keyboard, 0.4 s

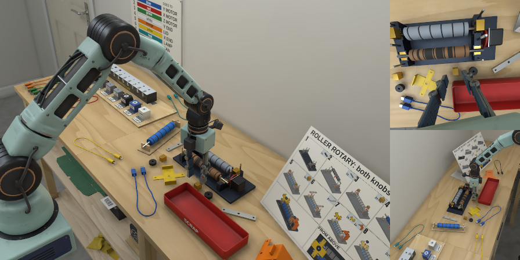R 23 824 961, 0 100 0, 78 0 -62, 43. Base. Camera 888, 1 56 83, 100 -2 0

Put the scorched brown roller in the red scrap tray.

> d14 r34 w35 q41
